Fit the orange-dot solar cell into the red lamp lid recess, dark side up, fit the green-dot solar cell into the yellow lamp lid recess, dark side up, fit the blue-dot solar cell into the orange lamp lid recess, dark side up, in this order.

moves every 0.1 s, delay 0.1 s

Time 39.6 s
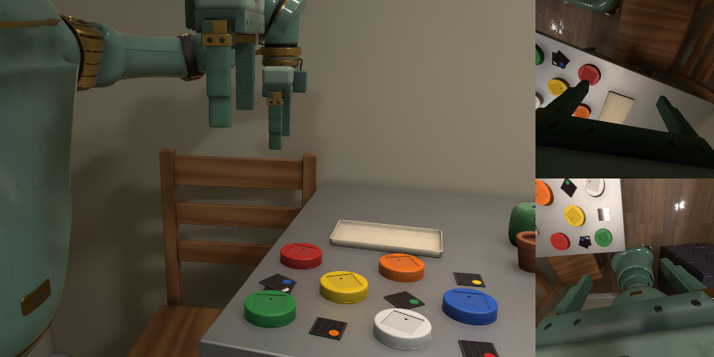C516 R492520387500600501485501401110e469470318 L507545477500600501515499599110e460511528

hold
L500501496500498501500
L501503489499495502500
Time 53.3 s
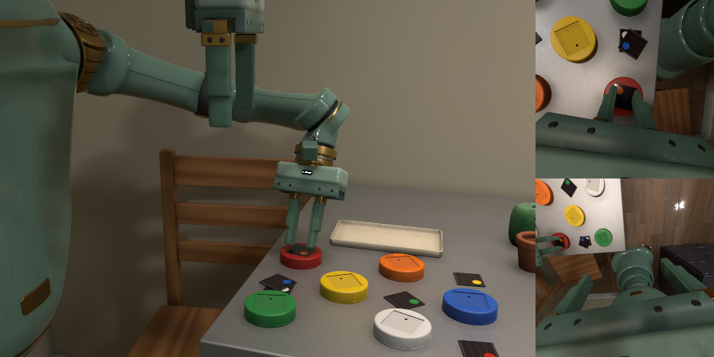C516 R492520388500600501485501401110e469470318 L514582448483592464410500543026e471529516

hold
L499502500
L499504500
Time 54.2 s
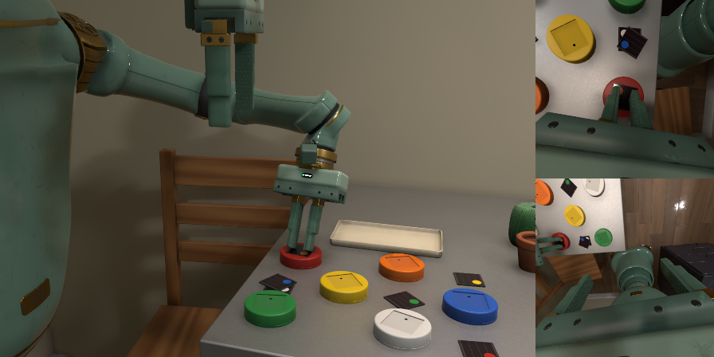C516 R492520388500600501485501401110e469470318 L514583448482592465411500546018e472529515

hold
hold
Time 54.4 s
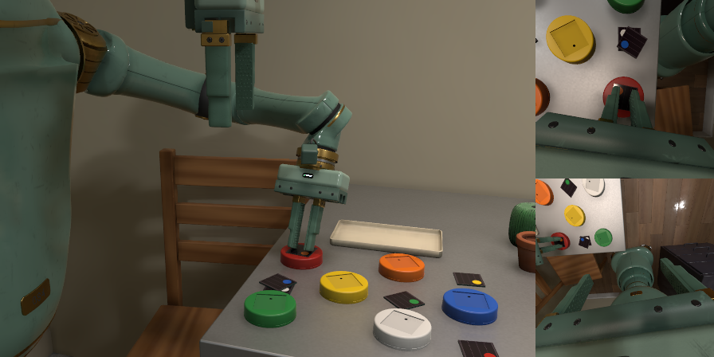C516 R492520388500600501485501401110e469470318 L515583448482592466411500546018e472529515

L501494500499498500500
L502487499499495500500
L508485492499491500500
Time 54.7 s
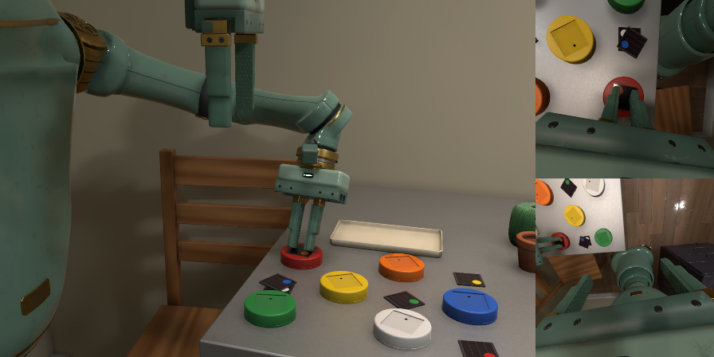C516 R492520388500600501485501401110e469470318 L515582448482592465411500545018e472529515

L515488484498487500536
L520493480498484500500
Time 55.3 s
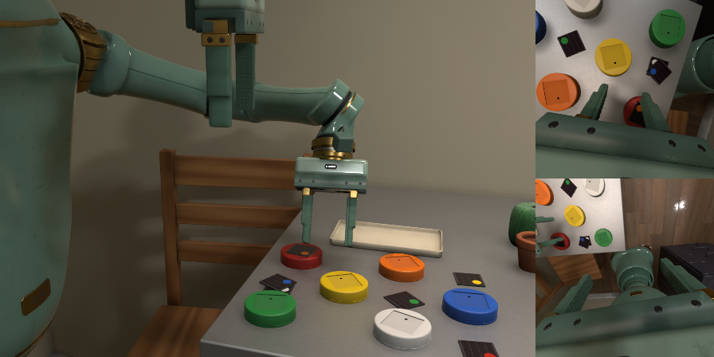C516 R492520388500600501485501401110e469470318 L526577438494590458401501517054e477529510

L522499478498483499500
L522499478498483499500
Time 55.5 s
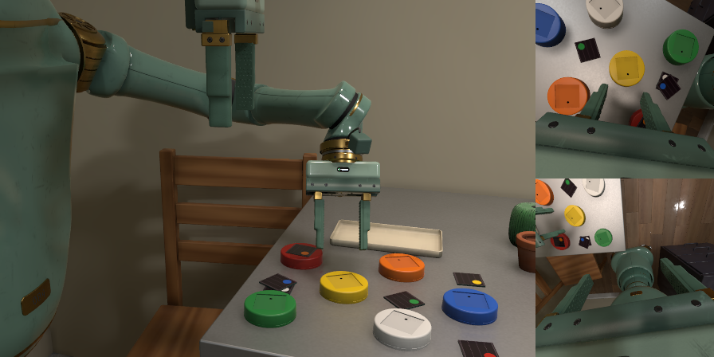C516 R492520388500600501485501401110e469470318 L531577433499589455400501504054e480530507

L522500478498483500500
L519501479498485500500e515482489
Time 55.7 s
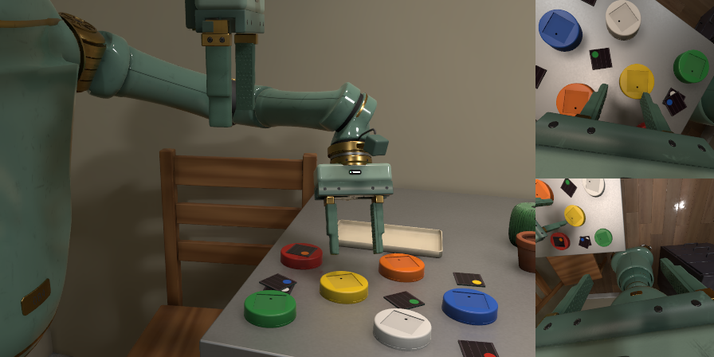C516 R492520388500600501485501401110e469470318 L536577428505589454400501492054e482531503

L516501482498488499500e519455493
L515501486499489499500e519442490
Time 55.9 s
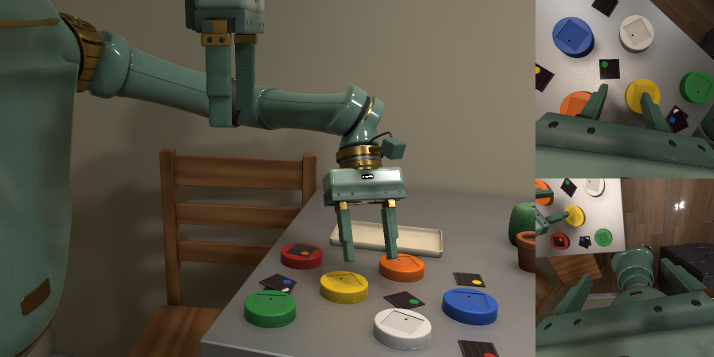C516 R492521388500600501485501401110e469470318 L540578423509588454402500481054e485528500

L515504489499488499500e518443482
L515506491499488499500e516451476
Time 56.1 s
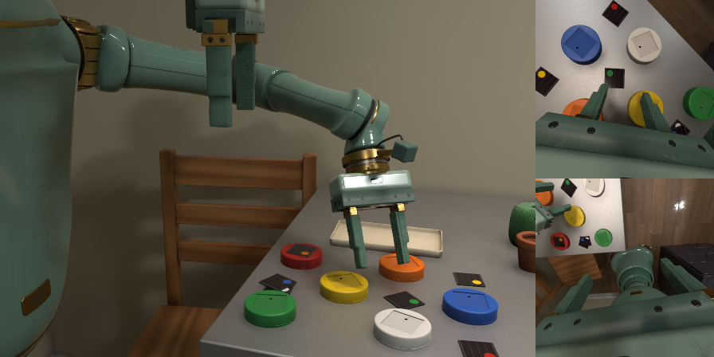C516 R492520388500600501485501401110e469470318 L543578420513587453404500473054e490516498

L512504495499491499500e510467481
L508502497499494500500e506482486
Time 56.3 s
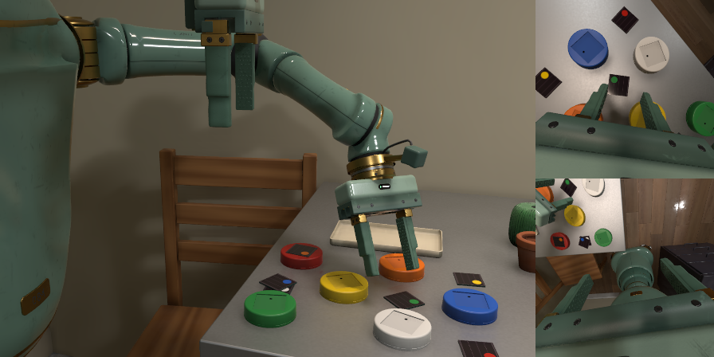C516 R492520388500600501485501401110e469470318 L545579418517587454406500466054e493506493

L503501499500497500500
hold
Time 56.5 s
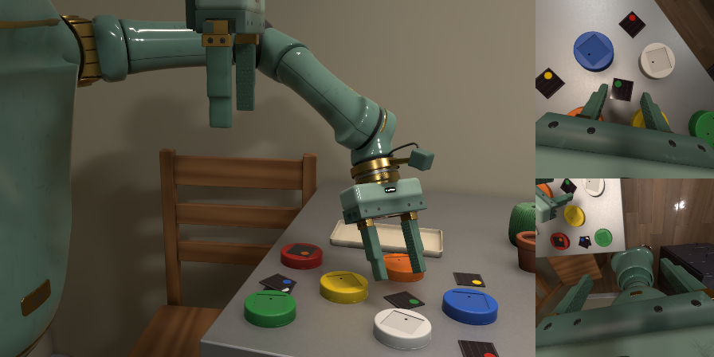C516 R492521388500600501485501401110e469470318 L548580417520586454408500460054e494502490

hold
hold
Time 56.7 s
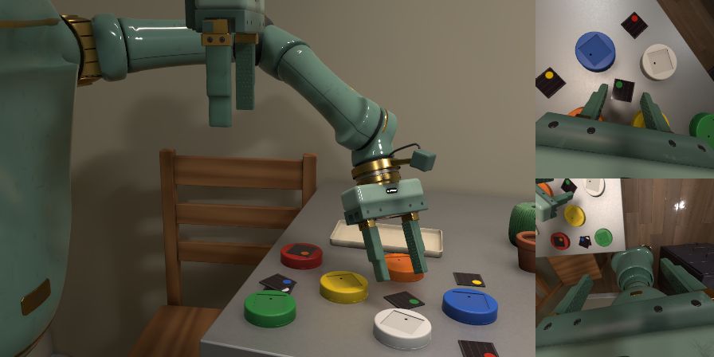C516 R492520388500600501485501401110e469470318 L548580417520587454409500459054e494501490

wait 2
L499499499
hold
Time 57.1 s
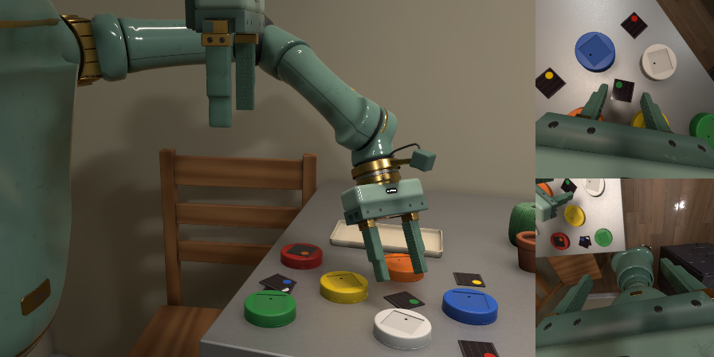C516 R492520388500600501485501401110e469470318 L548580417520587454409500459054e494501490

hold
hold
L500508500
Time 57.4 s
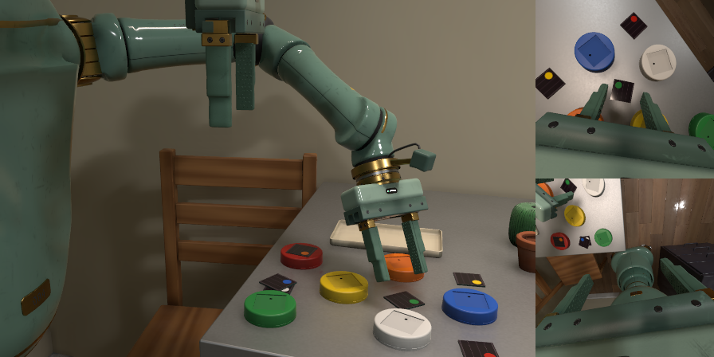C516 R492520388500600501485501401110e469470318 L548580416520587454409500459054e495501489

L501516500500499500500
L501517500
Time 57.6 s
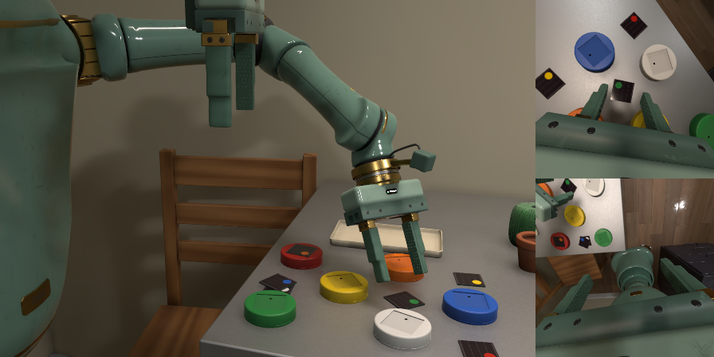C516 R492520388500600501485501401110e469470318 L548580416520587454409500459054e495502489

L500513501
L499508500
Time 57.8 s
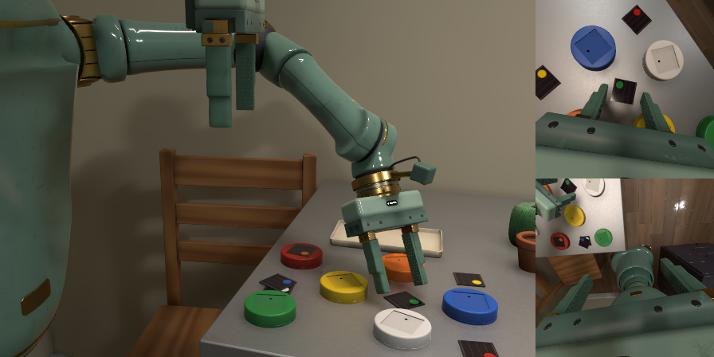C516 R492520388500600501485501401110e469470318 L549585416520587455409500459054e495504488

L500504500
L500502500
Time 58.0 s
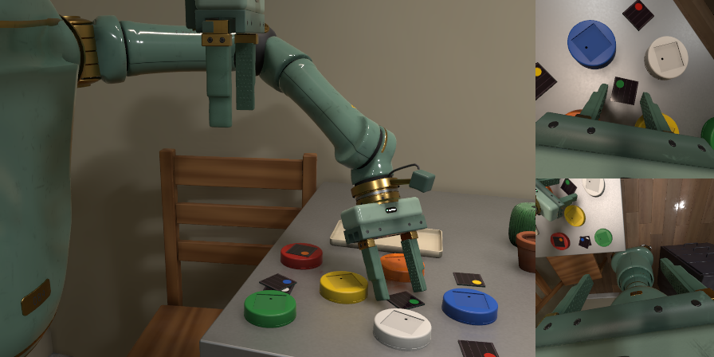C516 R492520388500600501485501401110e469470318 L549587416521587455409500459054e495505488

hold
hold
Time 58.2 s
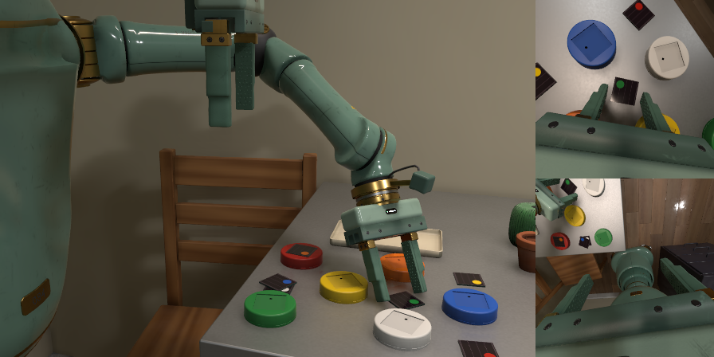C516 R492520388500600501485501401110e469470318 L549588416521587455409500459054e495505488

L500501501500500500460
L500501501500500500460
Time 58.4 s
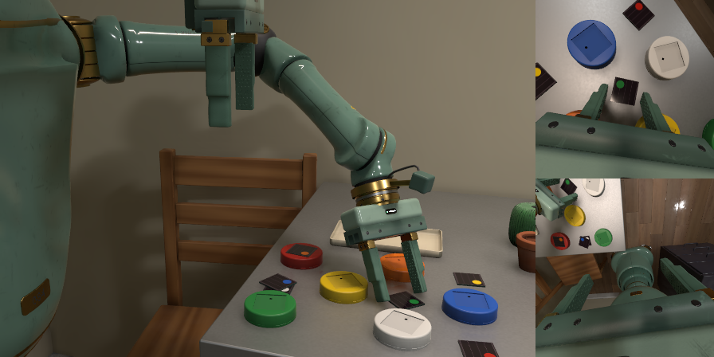C516 R492520388500600501485501401110e469470318 L549588416521587455409500459054e495505488

L499501500500500500460
L499501500500500500490
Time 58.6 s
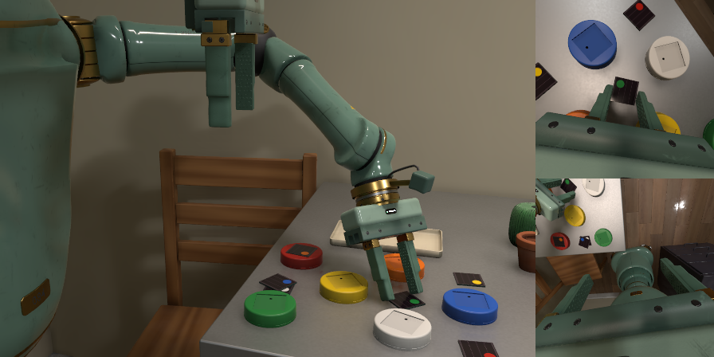C516 R492520388500600501485501401110e469470318 L549588417521587455409500458039e495505488

L499501500500500500490
L499501500500500501490
hold
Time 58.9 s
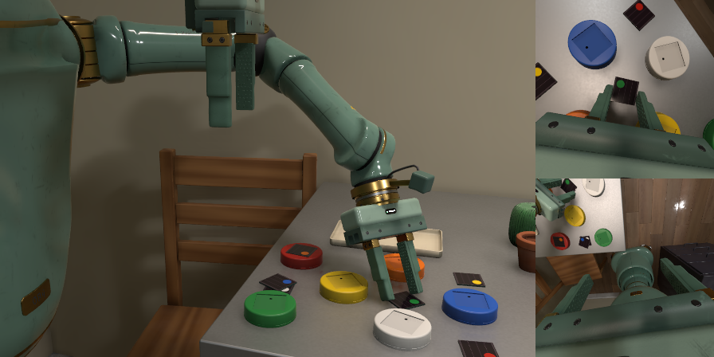C516 R492520388500600501485501401110e469470318 L549588417521586454409500458039e495505488

L499501500500500500500
hold
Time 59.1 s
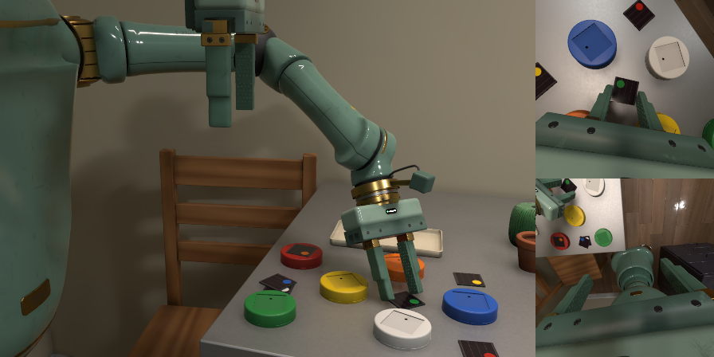C516 R492520388500600501485501401110e469470318 L549588417521587454409500458039e495506488

hold
hold
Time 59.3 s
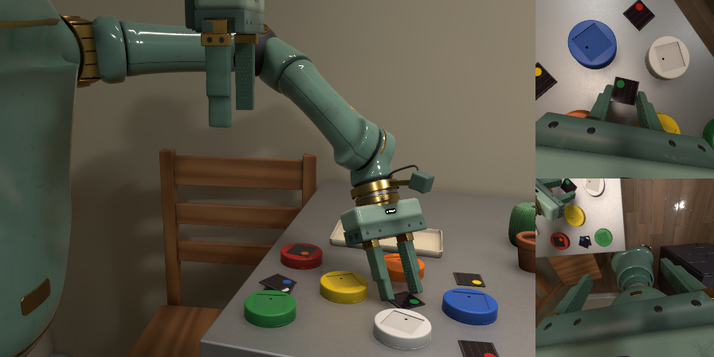C516 R492520388500600501485501401110e469470318 L549588417521586454409500458039e495505488

L499493500
L498484501
L491475505500504500500
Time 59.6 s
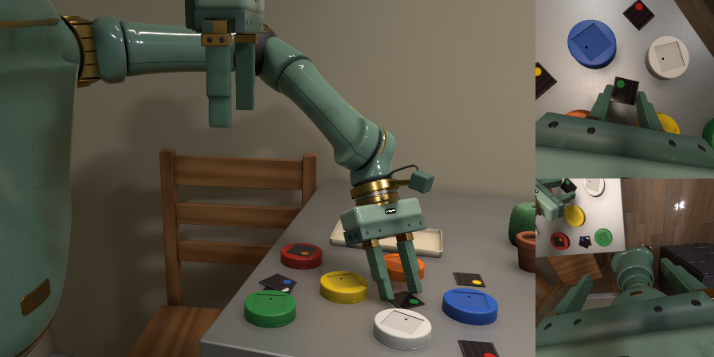C516 R492521388500600501485501401110e469470318 L549587417521586454409500458039e495505488

L481474511500508500500
L471482518500509500500
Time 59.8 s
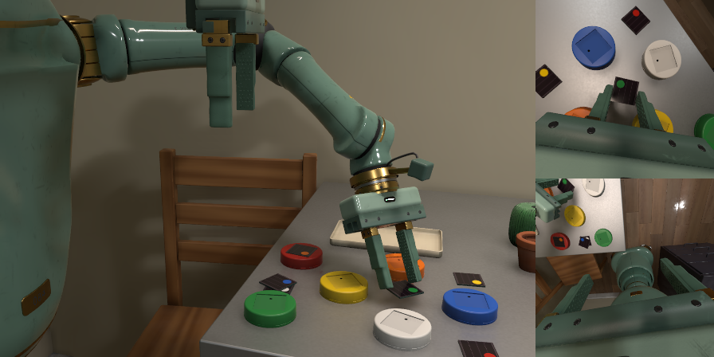C516 R492520387500600501485501401110e469470318 L547582417520586454408500460039e494502491

L464493522500509501500
L464502521500509501500
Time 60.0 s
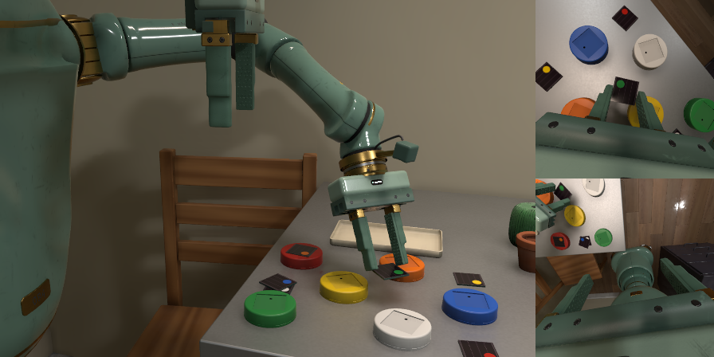C516 R492520388500600501485501401110e469470318 L542578421518586453406501466039e491500497

L469506518500508501500e485501522
L478507513500506501500
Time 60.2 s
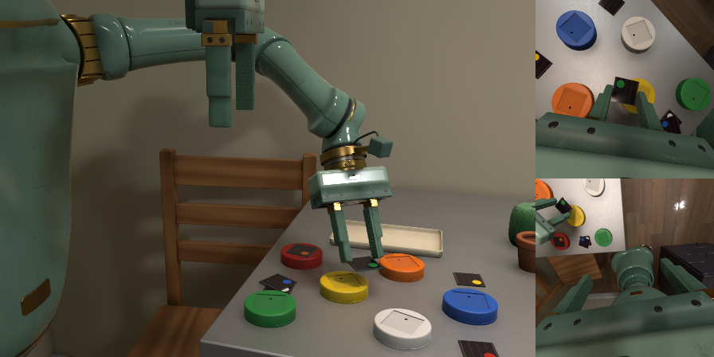C516 R492520388500600501485501401110e469470318 L534578426514586452404501472039e487500503

L487505508
L493503503
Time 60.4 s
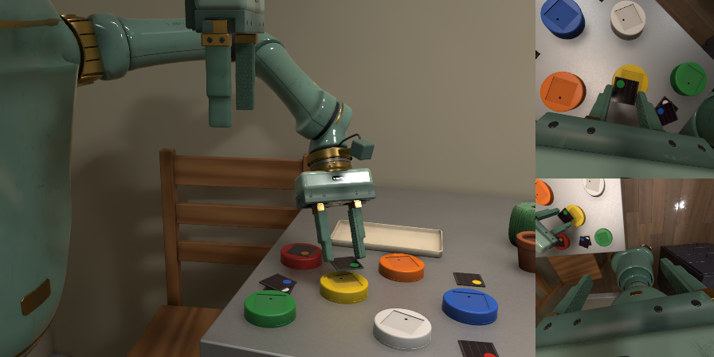C516 R492520388500600501485501401110e469470318 L529579428512586451403500477039e484500507

L497501501500501500500
hold
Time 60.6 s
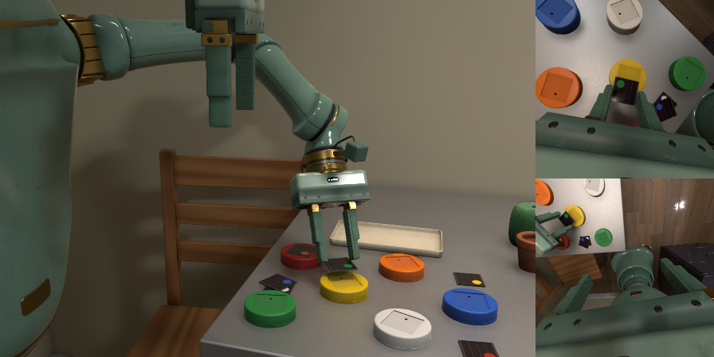C516 R492520388500600501485501401110e469470318 L528580429511586451403500477039e484500508

hold
L501502491500499500500
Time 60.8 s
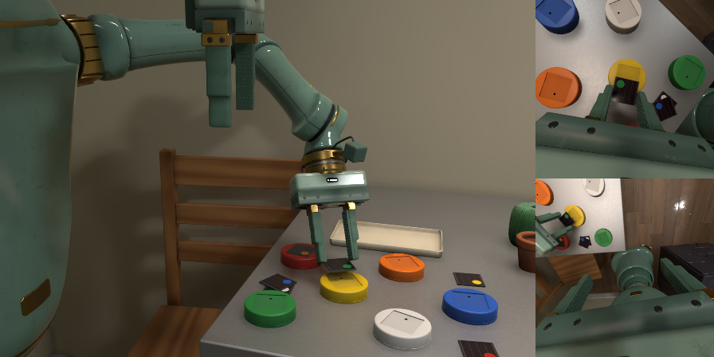C516 R492520388500600501485501401110e469470318 L527580429511586451402500478039e484500508

L503505483
L503506483
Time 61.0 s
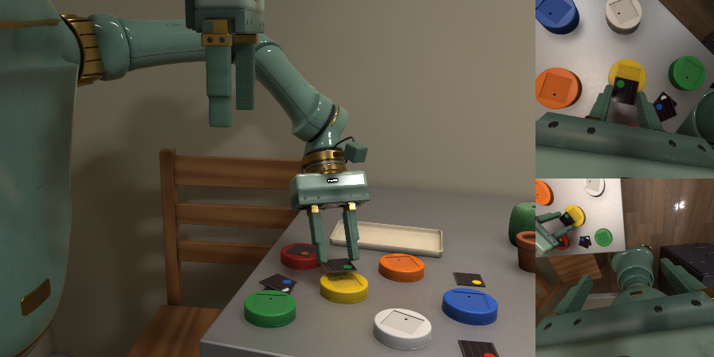C516 R492520388500600501485501401110e469470318 L528581428511586451403500478039e484500507

L502505489500499499500
L500504495
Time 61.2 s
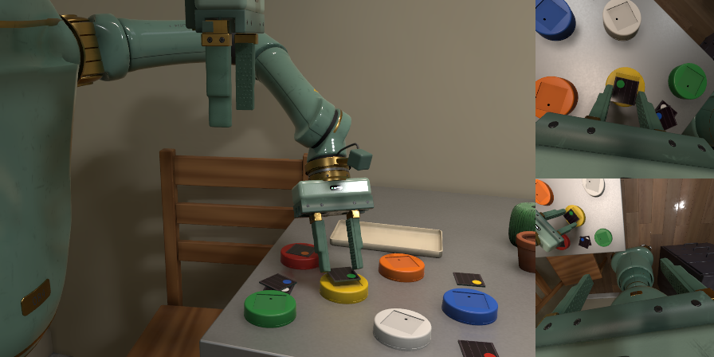C516 R492520387500600501485501401110e469470318 L529582424511587451403500478039e487501503

L499504498500500500500
hold
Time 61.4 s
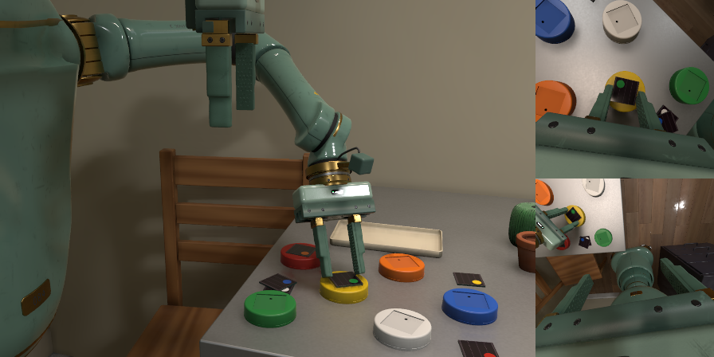C516 R492520388500600501485501401110e469470318 L529583423512586451403500477039e488501502

hold
L499502500
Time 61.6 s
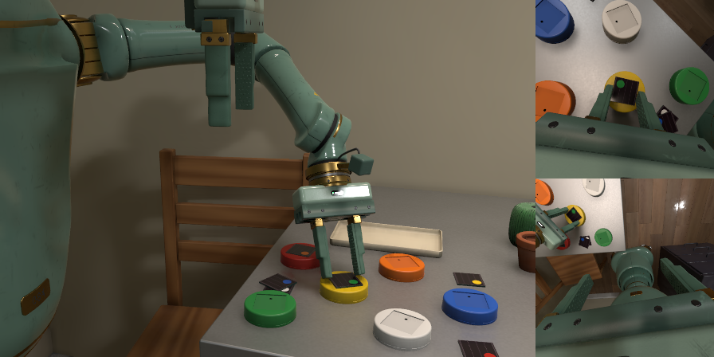C516 R492520388500600501485501401110e469470318 L529583423512586451403500477039e488501502

hold
L499502500500500500510
L499502500500500500508
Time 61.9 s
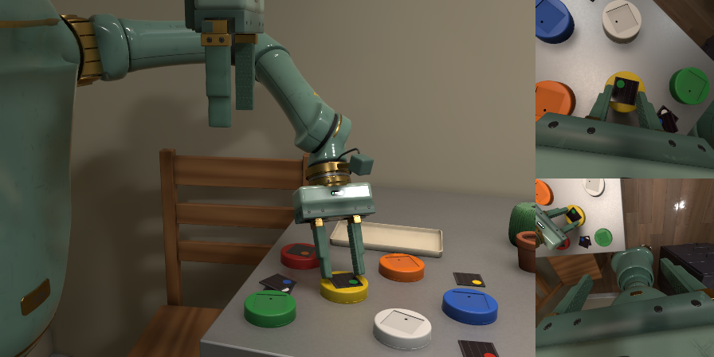C516 R492520388500600501485501401110e469470318 L529583423512586451403500477039e488501502

hold
hold
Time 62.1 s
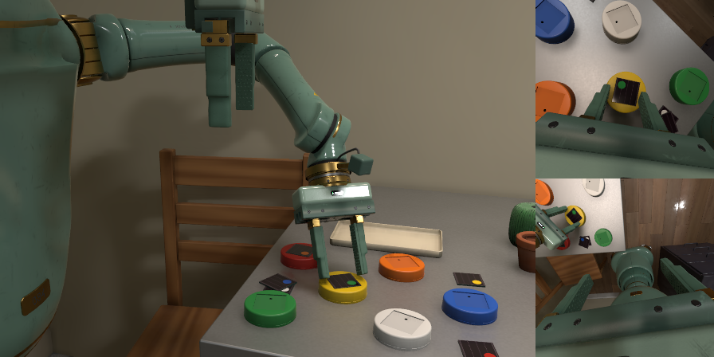C516 R492520388500600501485501401110e469470318 L529583423512586451403500477047e488501502

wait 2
L499499500
L499496499
L500495495
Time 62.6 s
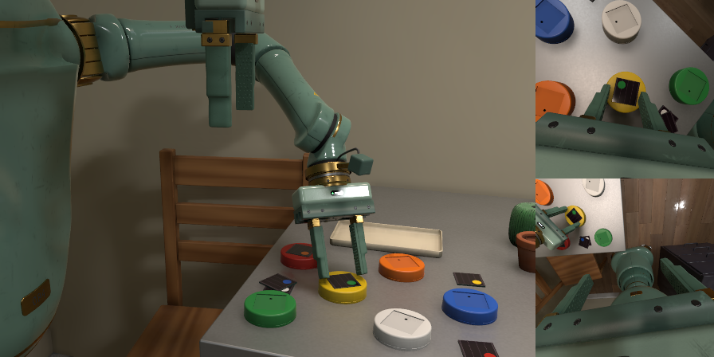C516 R492521388500600501485501401110e469470318 L529583423512586451403500477047e488501502

L500496491
L500498493
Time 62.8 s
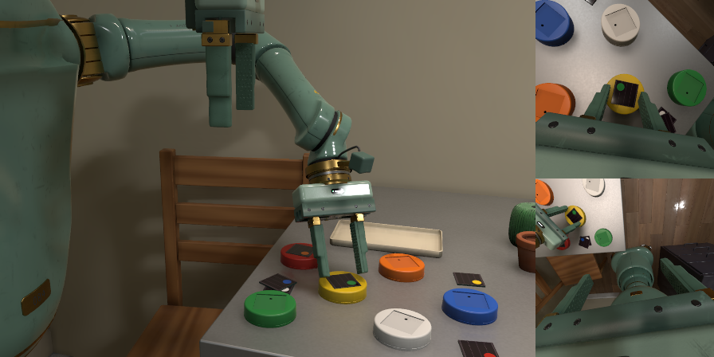C516 R492520388500600501485501401110e469470318 L529582421512586451403500477047e488501502

hold
hold
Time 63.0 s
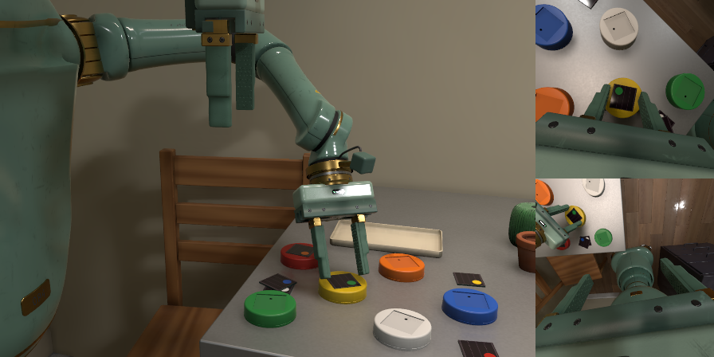C516 R492520388500600501485501401110e469470318 L529582420512586451403500477047e489500500

L499499500500500500471
hold
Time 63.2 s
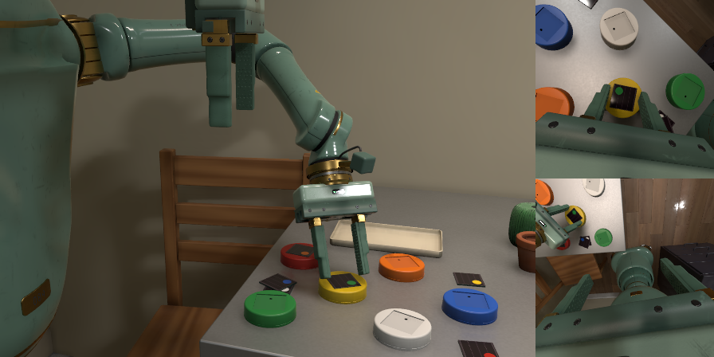C516 R492520388500600501485501401110e469470318 L529582420512586451403500477047e489500500

hold
hold
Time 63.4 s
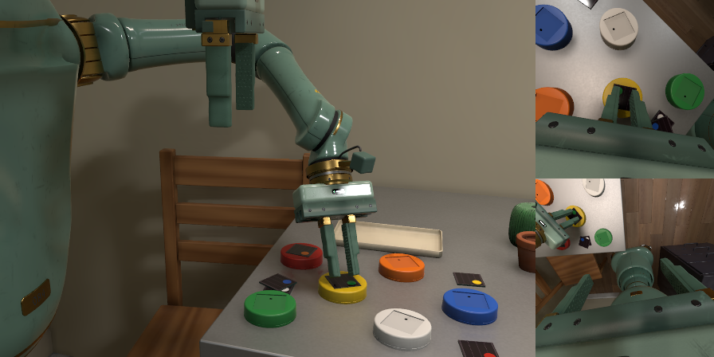C516 R492520388500600501485501401110e469470318 L529582420512586451403500477018e489500500

hold
L500502500
L500504500
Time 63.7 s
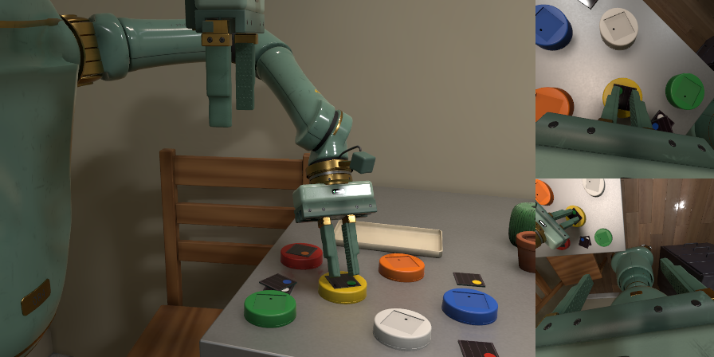C516 R492520388500600501485501401110e469470318 L529582420512586451403500477018e489500500

L500504500
hold
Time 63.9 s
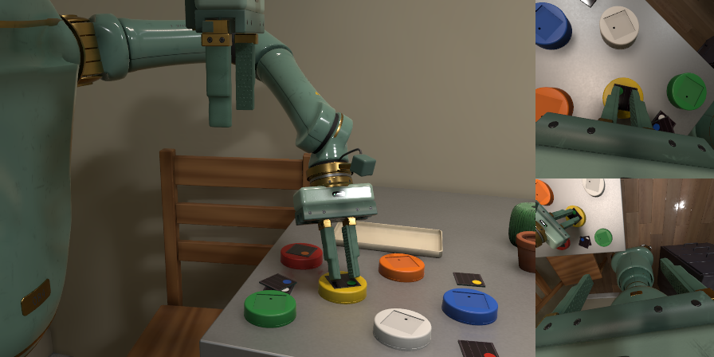C516 R492520388500600501485501401110e469470318 L529583420512586451403500477018e489501500

L499502499
hold
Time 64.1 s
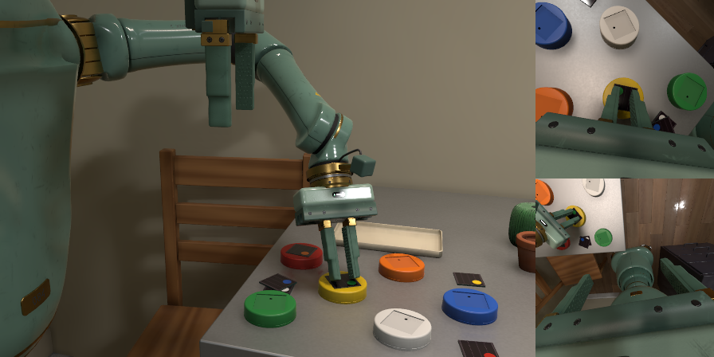C516 R492520388500600501485501401110e469470318 L529583420512586451403500477018e489501500

hold
L500502499
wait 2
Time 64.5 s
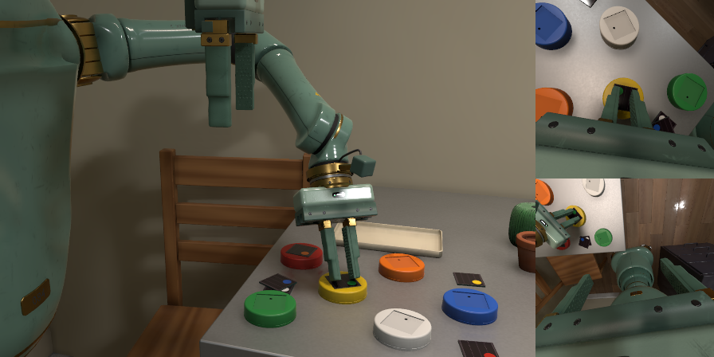C516 R492520388500600501485501401110e469470318 L529583420512586451403500477018e489501500

hold
L499496499500502500500
L498491499500505500500
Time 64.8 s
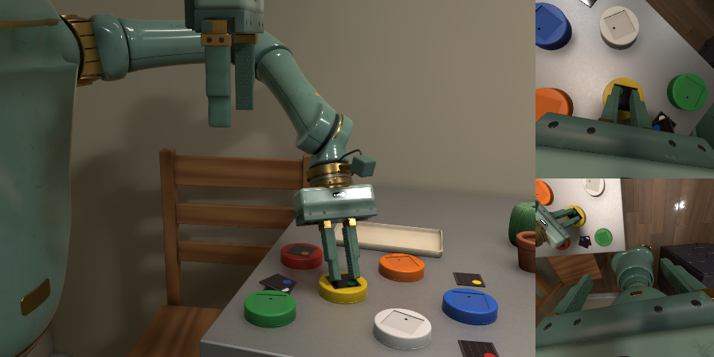C516 R492520388500600501485501401110e469470318 L529583420512586451403500477018e489501500

L496487500500510500500
L492487502500515500536
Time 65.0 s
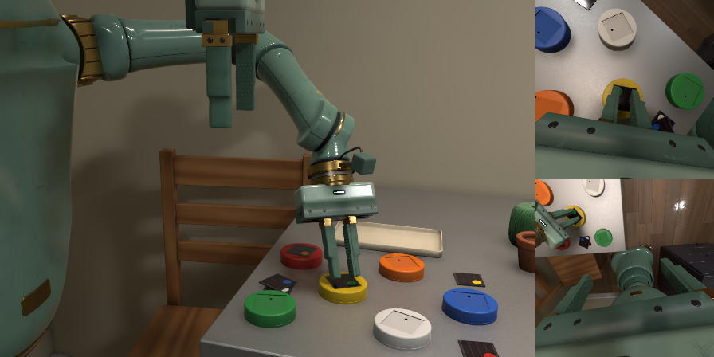C516 R492521387500600501485501401110e469470318 L529581420510586451402500480018e489501500

L489491504500517500500
L487494506500518500500
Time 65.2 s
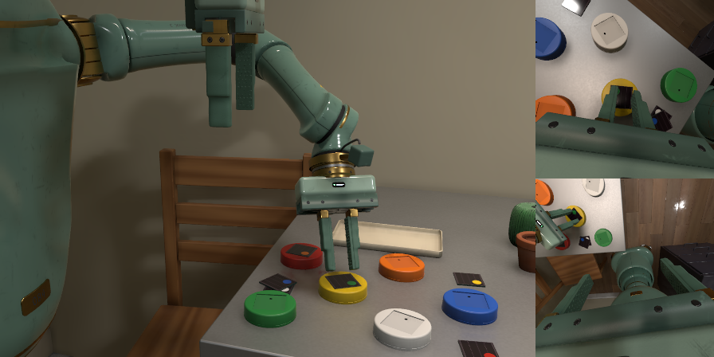C516 R492520388500600501485501401110e469470318 L527579420505586450400500491039e488501501

L485497506500518501500
L484498506500518501500
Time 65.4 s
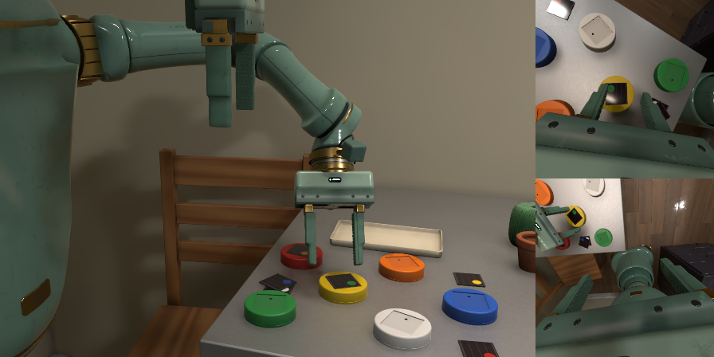C516 R492520388500600501485501401110e469470318 L525578421500587450400501500054e487502503

L484499507500518500500
L484500507500517500500
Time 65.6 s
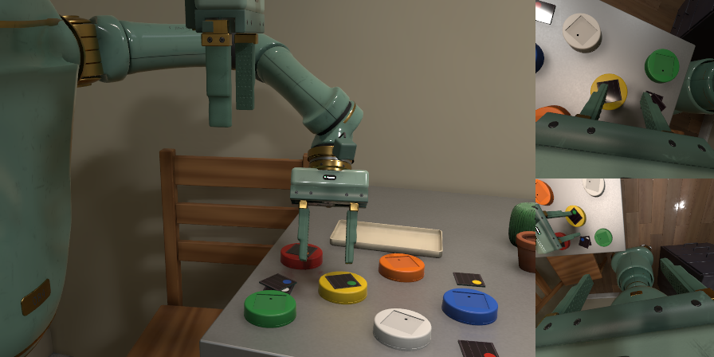C516 R492520388500600501485501401110e469470318 L521577423492587451401500517054e487503504

L484501507500517500500
L484501507500518500500
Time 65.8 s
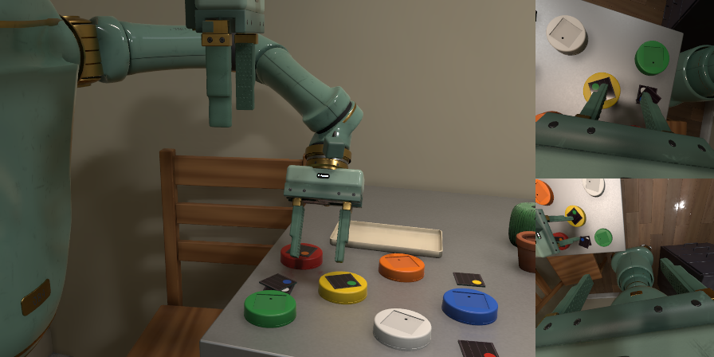C516 R492520388500600501485501401110e469470318 L518577424486587452404501529054e486504504

L485501507500518501500
L485502508500517501500
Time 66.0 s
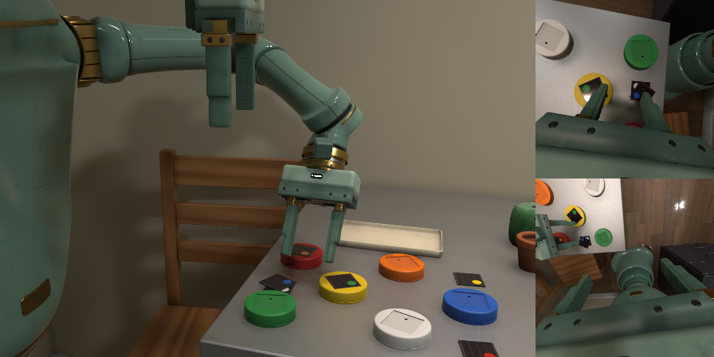C516 R492520388500600501485501401110e469470318 L515577426480587454409501542054e486505505

L485504508500517500500e502500497
L486505507500517500500
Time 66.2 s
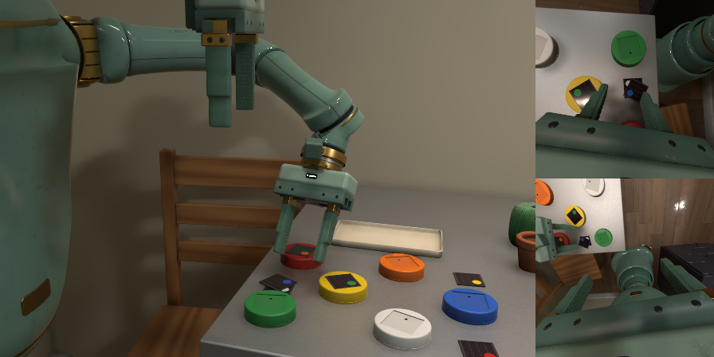C516 R492520388500600501485501401110e469470318 L512578427473586457415500553054e486506505

L489504505500514500500
L492503504500510500500
